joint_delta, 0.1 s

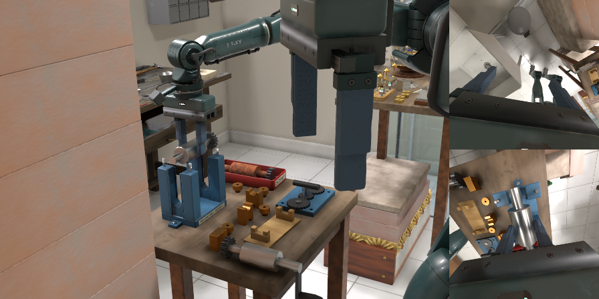R joints 88 52 -95 79 -90 83 157, 533 -343 159, 0 0 -100, 77 -64 0, 39. L joints -27 132 33 84 127 -93 16, 455 382 414, 0 0 -100, 0 -100 0, 110. Torso joints 415. Base. Camera 577 769 561, -10 -93 -35, -99 12 -4

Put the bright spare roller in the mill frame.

R479497498495492477499490 L501498499502499500500500
